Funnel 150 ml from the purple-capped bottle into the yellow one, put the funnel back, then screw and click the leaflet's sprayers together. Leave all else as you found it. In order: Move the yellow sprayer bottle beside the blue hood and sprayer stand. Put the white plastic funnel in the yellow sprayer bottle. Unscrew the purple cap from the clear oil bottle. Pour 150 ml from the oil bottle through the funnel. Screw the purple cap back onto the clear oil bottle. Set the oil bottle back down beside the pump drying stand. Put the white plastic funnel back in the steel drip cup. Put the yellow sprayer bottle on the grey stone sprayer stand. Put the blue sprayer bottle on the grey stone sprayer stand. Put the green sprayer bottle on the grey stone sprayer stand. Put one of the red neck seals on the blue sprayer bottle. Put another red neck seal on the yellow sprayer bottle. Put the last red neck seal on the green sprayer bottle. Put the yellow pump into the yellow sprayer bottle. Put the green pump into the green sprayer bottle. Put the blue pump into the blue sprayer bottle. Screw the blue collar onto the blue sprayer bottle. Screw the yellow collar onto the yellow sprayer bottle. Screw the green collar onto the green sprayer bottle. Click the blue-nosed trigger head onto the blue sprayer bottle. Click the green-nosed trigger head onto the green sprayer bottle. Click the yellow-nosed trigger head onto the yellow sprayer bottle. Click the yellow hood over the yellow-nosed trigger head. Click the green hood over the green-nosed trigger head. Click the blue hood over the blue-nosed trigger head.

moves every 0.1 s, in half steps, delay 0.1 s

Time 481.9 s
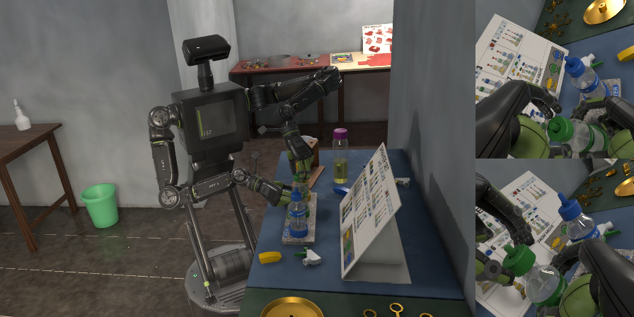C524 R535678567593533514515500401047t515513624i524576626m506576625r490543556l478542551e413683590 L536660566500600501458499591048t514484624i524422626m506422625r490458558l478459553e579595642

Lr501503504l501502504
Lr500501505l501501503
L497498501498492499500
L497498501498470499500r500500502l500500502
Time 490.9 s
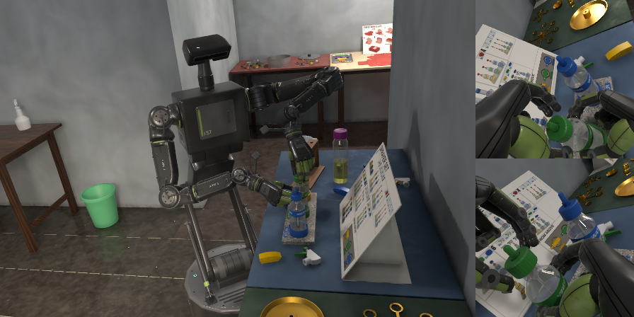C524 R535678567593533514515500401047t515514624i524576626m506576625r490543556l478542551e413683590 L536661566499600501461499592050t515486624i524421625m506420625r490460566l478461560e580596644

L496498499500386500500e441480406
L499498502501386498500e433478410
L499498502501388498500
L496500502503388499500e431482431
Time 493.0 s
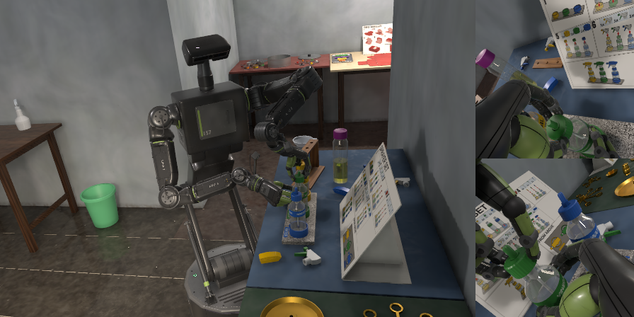C524 R535678566593533514515500401047t515514624i524576626m506575625r490543556l478542551e413683590 L536661566500600501411500455027t516473623i524431625m506431624r490460563l479460557e553587612

L499498502500504500500r500500497l500500498
L499498502500524500500i497517495l500500498
L499498502500548500500r500499497l500499498
L499498502500574500500
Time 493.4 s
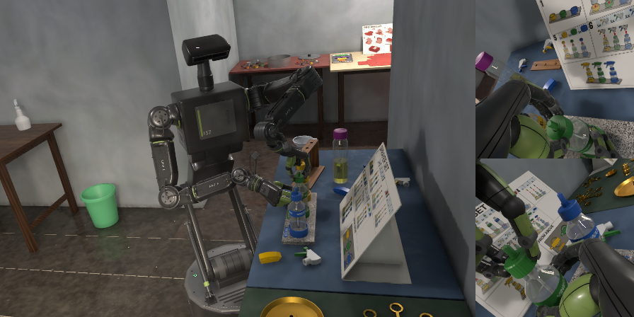C524 R535678566593533514515500401047t515514624i524576626m506575625r490543556l478542551e413683590 L536661566500600501408500462027t516474624i524432625m506432625r490460560l479460554e553587613

L499498502500592500500e535480544
L499498502500600500500r500499499l500499498
L498498503500602500500
L499498502500602500500e560502572
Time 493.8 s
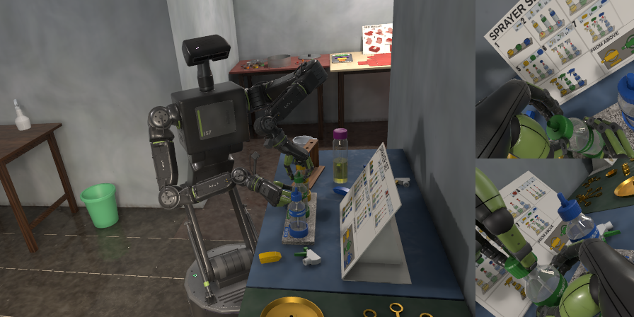C524 R535678566593533514515500401047t515514624i524576626m506576625r490543556l478542551e413683590 L536661566500600501403500524027t516474624i524432625m506432625r490459557l478459552e561583621

L499498502500602500500t502470489m499515494r499499499
L498500503500602500500e559518584
L499500504500600500500
L501498503500592500500
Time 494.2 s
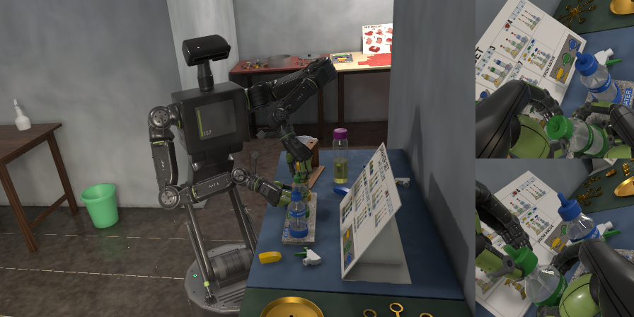C524 R535678566593533514515500401047t515514624i524576626m506576625r490543556l478542551e413683590 L536661567500600501447499585027t515474624i524432625m505432625r490458556l478459551e573585638

L499500502500582500500
L499500502502574501500e517510536
L499500502502568501500t502471490i498516496r500499499
L498500499500564500500e516534516
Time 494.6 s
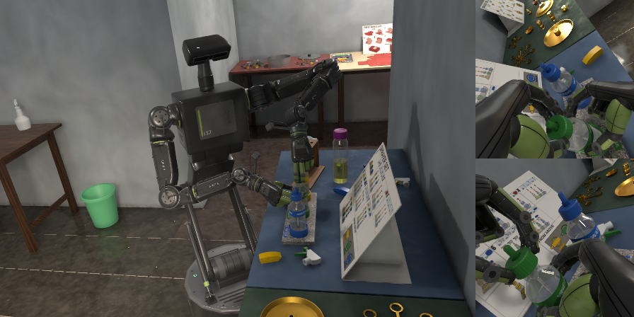C524 R535678567593533514515500401047t515513624i524575626m506575625r490543556l478542551e412683590 L536662567500600501508499600027t515474624i524432625m505432625r490458556l478459551e580590650

L500500500500564500500e517554507
L501500503500566500500t502472490i498515495m501514495
L499500502500568500500t502473490m501513495
L499502502501572498500t502474491
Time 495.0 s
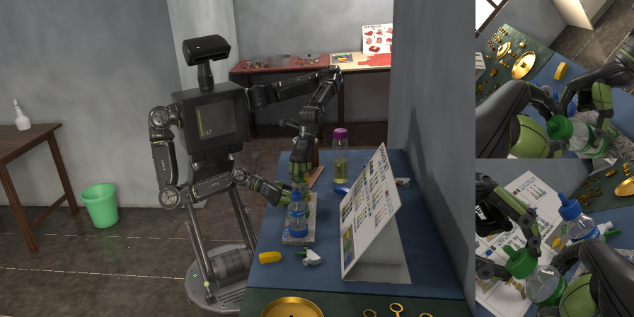C524 R535678567593533514515500401047t515513624i524575626m506575625r490543556l478542551e413683590 L536661567500600500554500584027t515474624i524432625m506432625r490457556l478459551e583598652

L497502501501584498500t502473490
L497502501503592499500t502471490i497515495m499514495
L498502503503598499500e474520429
L498502503501602498500t502470489i497516495
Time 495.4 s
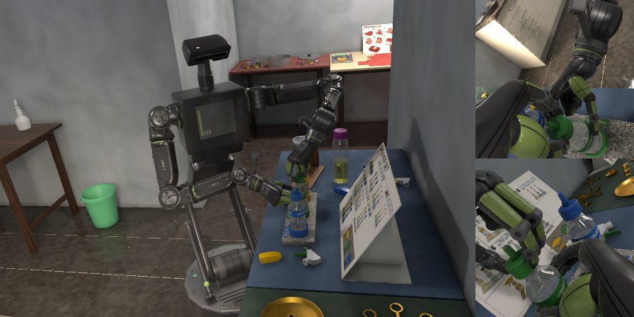C524 R535678567593533514515500401047t515513624i524575626m506575625r490543556l478542551e413683590 L536661566500600500592500539027t515474624i524432625m507432625r490457556l478459551e581606643

L496502502501602498500
L496502502501604498500t503469488i498517495m500515494e447510415
L496502502501604498500t503468488
L497502501502600497500e439498429
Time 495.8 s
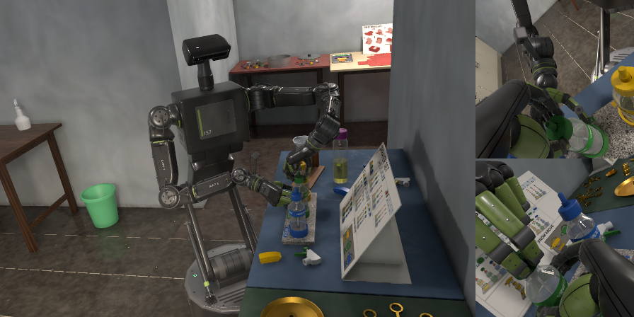C524 R535678567593533514515500401047t515513624i524575626m506575625r490543556l478542551e413683590 L536661566499600500594501465027t515474624i523432625m506432625r490457556l478459551e573608626

L499502502502580497500
L499502502502558497500
L498502503501530496500
hold
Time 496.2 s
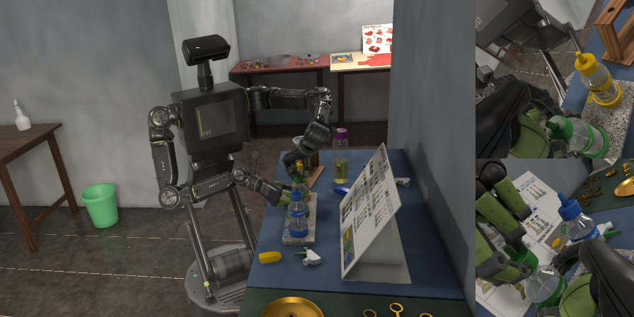C524 R535678567593533514515500401047t515513625i524575626m506575625r490543556l478542551e413683590 L536661566498600500558501419027t515474624i523432625m506432625r490457556l478459551e563608615

Rt502523496i498487497
L499502502501500498500t503469489
hold
Rt502525496m500489497
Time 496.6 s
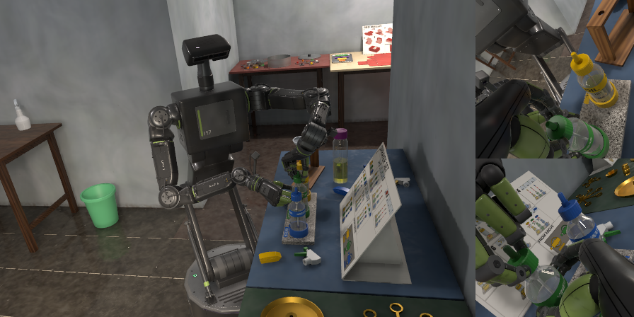C524 R535678567593533514515500401047t515513624i523575625m506575625r490543556l478542551e413683590 L536661566499600500555501416027t515474624i523432625m506432625r490457556l478459551e562608614

Rt502527495m500488496 L499498502500500500500
hold
Rt502526495
hold
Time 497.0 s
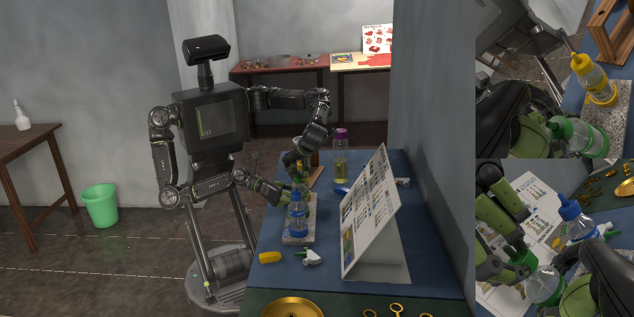C524 R535678566593533514515500401047t515513625i523575625m506575625r490543556l478542551e413683590 L536661566498600501555502416027t515474624i523432625m506432625r490457556l478459551e562608614

L496498502t502475492i498513496m500512496
Rt502528495i499487498 Lt501490498i499505499m500505499
Lt500501500i500499500m500499500
Lt500503500i500497500m500497500
Rt502526495i498487497 Lt500504500i500495500m500495500
